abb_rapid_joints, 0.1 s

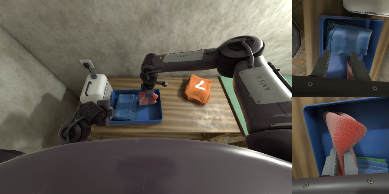R joints 88 10 -115 82 -62 -5 72, 498 -18 143, 12 0 -99, -99 -1 -12, 11. L joints -32 -1 3 143 -40 -88 -51, 337 191 212, 38 1 -93, 93 2 38, 38. Torso joints 826. Base. Head 0 60. Camera 121 0 760, 50 0 -87, 0 -100 0
T_ROB_R: MoveAbsJ [88.1,10.1,-115.0,82.0,-62.5,-5.0,71.8], vmax, fine, tool0;
T_ROB_R: g_MoveTo 11.1;
T_ROB_L: MoveAbsJ [-32.3,-0.9,2.8,143.3,-39.7,-88.4,-51.4], vmax, fine, tool0;
T_ROB_L: g_MoveTo 37.6;
Set_torso [826.0];
Set_base [0.0,0.0,0.0];
Set_head [-0.1,60.1];

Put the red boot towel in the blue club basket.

T_ROB_R: MoveAbsJ [86.7,10.5,-115.4,83.3,-61.8,-6.6,72.7], vmax, fine, tool0;
T_ROB_R: g_MoveTo 6.7;
Set_base [0.0,-0.1,0.0];
Set_head [0.0,60.0];
